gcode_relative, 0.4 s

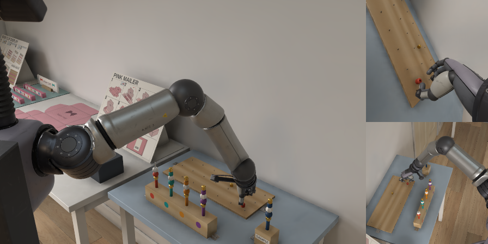R 397 -543 27, 0 0 -100, 97 -22 0, 16, tips 14 19 91, 14 59 92, 5 37 62, -8 34 55. Base. Camera -625 -527 764, 90 16 -41, 17 -99 -1

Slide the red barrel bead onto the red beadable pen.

G91 G1 X0.8 Y-0.6 Z-22.4 A0.0 B0.0 C0.0 S6.6
M100 (index) 1.4 -5.6 -0.1
